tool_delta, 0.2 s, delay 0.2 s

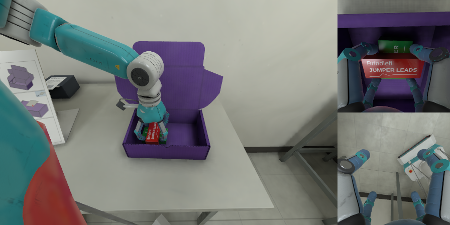R 370 305 -376, 0 100 0, -82 0 57, 102, tips 0 -58 123, 57 0 123, 0 58 123, -57 0 123. L -51 340 286, 0 100 1, -67 0 75, 73, tips 0 43 122, 43 0 123, 0 -43 123, -44 0 123. Base. Head 42 42. Camera 381, 0 67 74, 100 0 0

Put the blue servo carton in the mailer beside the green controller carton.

R500500500t500500500i501500500m500500500r500500500 L500500488500500500507t500506501i506500500m500494500r494500500 B500500500
